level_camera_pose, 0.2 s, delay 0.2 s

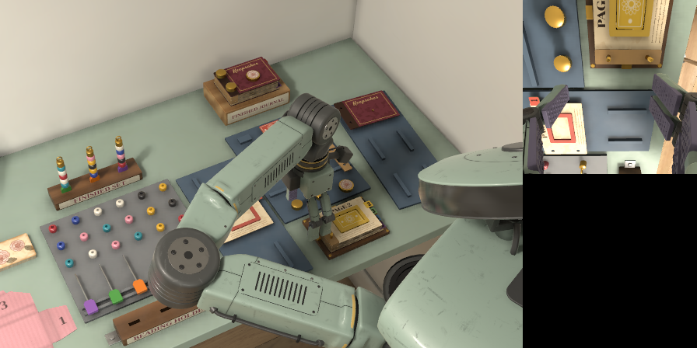R 105 1259 1043, 0 100 0, 47 0 -88, 91. Base. Camera 1328, 1 74 67, 100 -2 0
R526815511500600500547500412091 B500500500

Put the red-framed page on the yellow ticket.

R501815514500600500547500412091
